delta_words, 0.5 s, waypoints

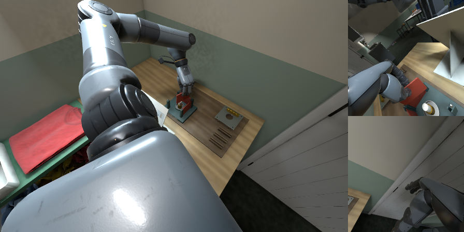R 472 137 212, 0 100 0, 86 0 51, 96, tips 17 -13 122, 29 106 123, 6 107 125, -18 107 121. L 51 517 512, 1 100 -5, -47 5 88, 0, tips 17 -39 123, 24 -54 124, 6 -53 124, -13 -42 57. Base. Head 59 55. Camera 697, 0 82 57, 100 0 0

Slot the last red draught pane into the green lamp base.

R right 0 L left 47 down 12 away 58 ccw 19t502490497i500506498m500505497r500501500 B500500500 E500500
